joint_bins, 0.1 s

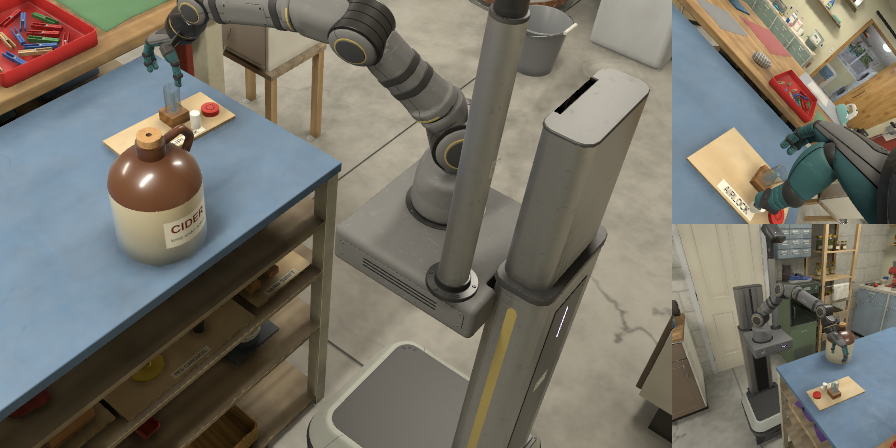R joints -43 37 -35 73 12 40 15, 612 182 182, -1 1 -100, 100 -2 -1, 62, tips 13 2 104, 18 76 105, 3 77 105. Torso joints 553. Base. Camera -471 1034 1099, 43 -57 -70, -77 -64 5

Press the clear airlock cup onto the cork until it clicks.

132 139 124 119 129 131 139 197 128 128 128 128 128 128 128 128 128 128 128 128 128
